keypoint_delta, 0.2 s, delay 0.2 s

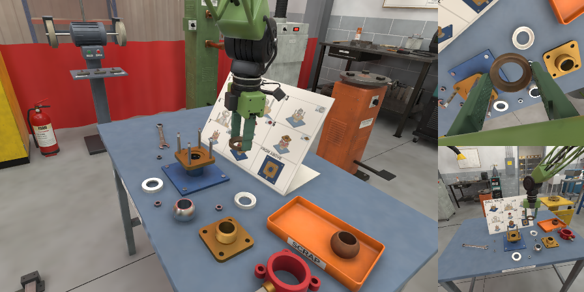R 68 297 571, 0 100 0, 33 1 -94, 59. Base. Camera 466, 2 48 88, 100 -5 0

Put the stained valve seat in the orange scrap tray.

R578519441514500497490499500 B500500500
